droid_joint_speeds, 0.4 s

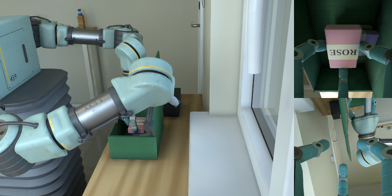R joints 71 40 -50 73 -83 100 37, 567 -142 1031, -7 91 -40, -78 20 59, 55, tips 0 -35 146, 31 18 147, -30 18 146. L joints 81 16 -84 98 -133 109 77, 477 -3 849, 2 -9 -100, 86 51 -3, 58, tips 0 38 146, 33 -18 146, -32 -17 146. Torso joints 293. Base. Camera 664 -863 1319, -16 90 -40, 99 14 -7

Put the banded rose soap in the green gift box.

[0.00, 0.00, 0.00, 0.00, 0.00, 0.00, 0.00, 0.61, 0.000, 0.000, 0.000, 0.000, 0.000, 0.000, 0.000, 0.000, 0.000, 0.00, 0.00, -0.01, 0.01, -0.01, -0.01, 0.01, 0.70, 0.000, 0.005, -0.001, 0.008, -0.004, 0.002, -0.007, -0.005, 0.002, 0.000, 0.000, 0.000, 0.000]
